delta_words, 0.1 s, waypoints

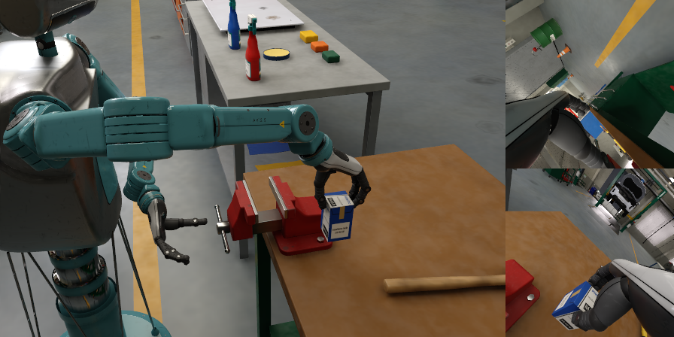R 159 567 783, -1 100 0, 98 0 22, 45, tips 16 15 124, 21 75 125, 4 75 125. L -161 746 882, 95 13 -28, 30 -22 93, 96, tips 15 12 123, 21 -106 124, 4 -106 125. Camera 756, -1 53 85, 100 2 0

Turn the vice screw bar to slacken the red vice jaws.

R right 39 down 56 near 32 tipaway 0 close 15t501514498i500491499m500496499 L right 1 tipaway 0t500499500
